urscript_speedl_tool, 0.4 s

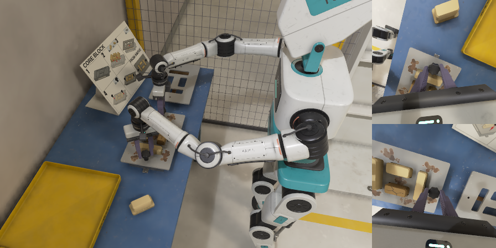R -110 1033 1066, 0 100 0, 8 0 100, 37. L -163 1033 811, 0 100 0, -94 0 -33, 37. Base. Camera 1942, 0 73 69, 100 0 0

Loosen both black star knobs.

speedl(in_tool([0.000, 0.000, 0.000, 0.01, -0.02, -0.55]), a=5) # right
rq_move(254) # right
speedl(in_tool([0.002, 0.002, 0.000, 0.00, 0.00, -0.50]), a=5) # left
rq_move(254) # left
set_base([0.000, 0.000, 0.000])
